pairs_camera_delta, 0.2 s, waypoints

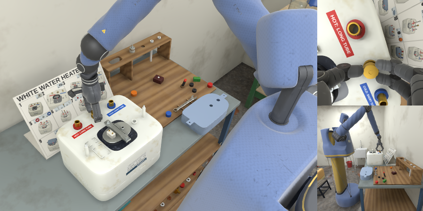R -260 33 1226, -7 68 73, -39 -69 61, 22, tips 0 -24 158, 15 19 159, -15 22 160. Base. Camera 1113, 7 -71 -70

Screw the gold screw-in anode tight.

position x=+0 y=+0 z=+0 rotation rx=-1.7 ry=+17.5 rz=+18.5 grip=-15 thumb thumb_x=+0 thumb_y=+4 thumb_z=-1 index index_x=+0 index_y=-5 index_z=-2 middle middle_x=+0 middle_y=-7 middle_z=-2 | base forward=+0 left=+0 turn_left=+0.0
